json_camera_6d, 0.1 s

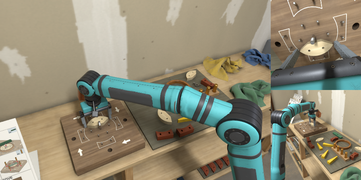R -177 141 1011, 1 74 67, -90 30 -32, 110. Camera 1710, -1 -75 -67
{"arm": {"position": [-0.177, 0.141, 1.011], "rotation": [0.432, 0.598, -0.675, -0.902, 0.295, -0.316], "gripper": 0.110}}

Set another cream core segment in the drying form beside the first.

{"arm": {"position": [-0.175, 0.115, 0.989], "rotation": [0.424, 0.600, -0.678, -0.905, 0.290, -0.309], "gripper": 0.110}}
